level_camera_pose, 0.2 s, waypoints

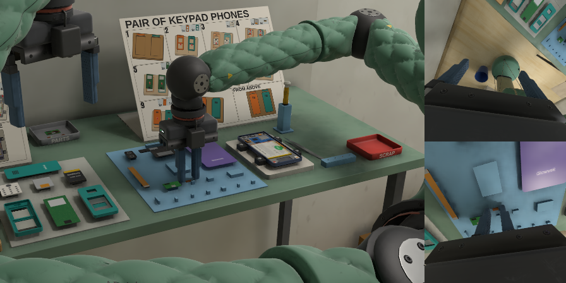R -34 586 1142, 1 100 0, 89 -1 45, 21. L -205 302 784, 0 100 0, 64 0 77, 110. Camera 604, 1 41 91, 100 -3 0
R491647536501600500589499545021 L449576446500600500564500577110

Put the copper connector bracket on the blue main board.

R491648535
